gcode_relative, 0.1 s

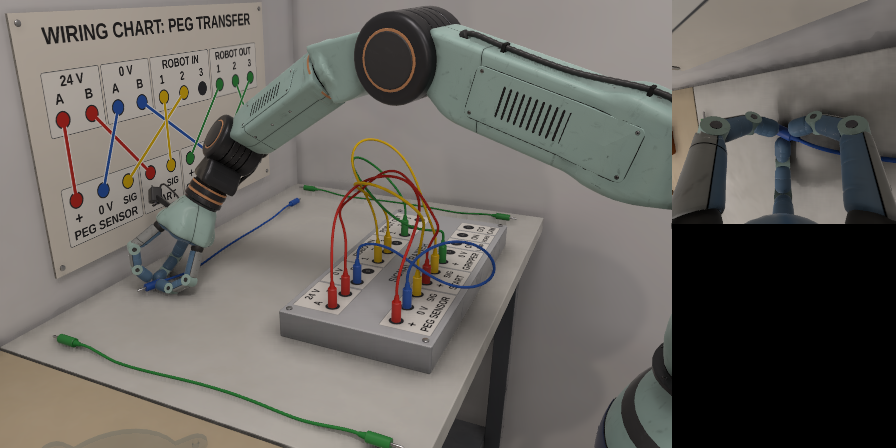R 710 -99 6, 40 41 -82, -57 -59 -58, 13, tips 0 -15 131, 13 6 131, -13 6 131. Base. Camera 139 612 436, 33 -87 -36, -94 -35 -1

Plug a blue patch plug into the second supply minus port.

G91 G1 X0.0 Y0.0 Z0.0 A0.0 B0.0 C0.0 S0.0
M100 (index) -1.2 -1.1 -0.9
